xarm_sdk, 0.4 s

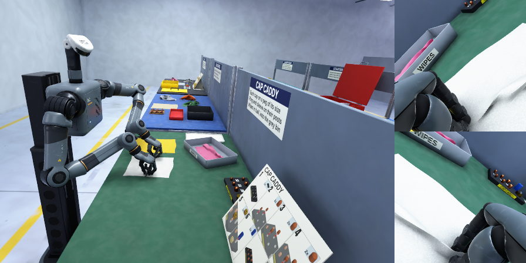R 418 -92 16, 1 1 -100, 100 -6 1, 4, tips 17 30 122, 23 45 123, 6 56 121, -14 43 56. L 433 102 15, 0 0 -100, -100 6 0, 0, tips 15 -38 121, 23 -45 123, 6 -54 122, -14 -43 56. Base. Camera 576 -1238 665, 8 94 -33, 100 -6 6
right.set_servo_cartesian([418.5, -92.1, 15.9, 179.7, -0.8, 86.8])
right.set_gripper_position(32)
right.move_thumb(16.8, 30.3, 122.5)
right.move_index(23.3, 45.2, 123.1)
right.move_middle(5.6, 55.7, 120.8)
right.move_ring(-13.5, 42.6, 56.3)
left.set_servo_cartesian([433.2, 101.9, 15.2, -179.9, -0.1, -93.2])
left.set_gripper_position(0)
left.move_thumb(15.0, -37.6, 121.4)
left.move_index(23.3, -45.1, 123.1)
left.move_middle(5.6, -54.4, 122.0)
left.move_ring(-13.6, -42.8, 56.2)
base.move(0.0, 0.0, 0.0)

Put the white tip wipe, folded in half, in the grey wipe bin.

right.set_servo_cartesian([420.9, -93.2, 19.0, 179.5, -0.7, 86.7])
right.set_gripper_position(1)
right.move_thumb(18.9, 47.2, 117.4)
right.move_index(22.3, 37.6, 120.1)
right.move_middle(5.6, 55.4, 120.6)
right.move_ring(-13.4, 42.3, 56.3)
left.set_servo_cartesian([435.1, 102.6, 18.8, -180.0, 0.0, -93.1])
left.move_thumb(18.5, -49.8, 117.2)
left.move_index(22.5, -37.3, 119.8)
left.move_middle(5.6, -53.3, 121.7)
left.move_ring(-13.4, -42.5, 56.6)
